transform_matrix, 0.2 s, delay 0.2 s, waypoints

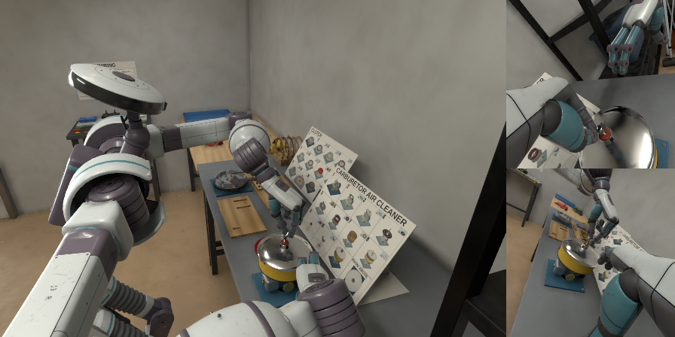R 448 -492 181, 11 23 -97, 45 86 25, 119, tips 21 -39 134, 30 155 135, 6 155 137. L 517 -254 209, 6 -8 -100, -65 75 -10, 0, tips 21 -50 153, 25 -68 155, 9 -55 78. Base. Camera 166 -925 774, 31 85 -43, 94 -35 -1
right matrix: -0.886 0.451 0.111 0.448 0.464 0.856 0.226 -0.492 0.007 0.252 -0.968 0.181; gripper: 0.119; thumb: 0.021 -0.039 0.134; index: 0.030 0.155 0.135; middle: 0.006 0.155 0.137
left matrix: -0.754 -0.654 0.061 0.517 -0.656 0.751 -0.076 -0.254 0.004 -0.097 -0.995 0.209; gripper: 0.000; thumb: 0.021 -0.050 0.153; index: 0.025 -0.068 0.155; middle: 0.009 -0.055 0.078
base: 0.000 0.000 0.000

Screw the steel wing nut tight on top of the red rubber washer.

right matrix: -0.889 0.443 0.112 0.448 0.457 0.861 0.225 -0.492 0.004 0.251 -0.968 0.181; thumb: 0.022 -0.040 0.134; index: 0.030 0.155 0.136; middle: 0.006 0.155 0.136
left matrix: -0.755 -0.653 0.060 0.516 -0.656 0.752 -0.073 -0.253 0.003 -0.095 -0.995 0.214; thumb: 0.025 -0.064 0.148; index: 0.027 -0.055 0.150
base: -0.001 0.000 0.000
